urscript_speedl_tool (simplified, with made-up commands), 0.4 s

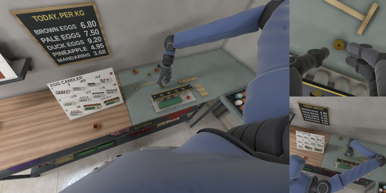R 161 719 618, 1 100 -1, 76 0 65, 33, tips 0 -28 176, 15 27 178, -15 27 178. Base. Head -14 56. Camera 787, 0 83 55, 100 0 0

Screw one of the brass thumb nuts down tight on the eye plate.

speedl(in_tool([0.002, 0.000, 0.027, -0.01, -0.02, -0.05]), a=5)
rq_move(196)
set_thumb([0.000, 0.000, 0.000])
set_index([0.000, 0.000, 0.000])
set_middle([0.000, 0.000, 0.000])
set_base([0.000, 0.000, 0.000])
set_head([0.00, 0.00])
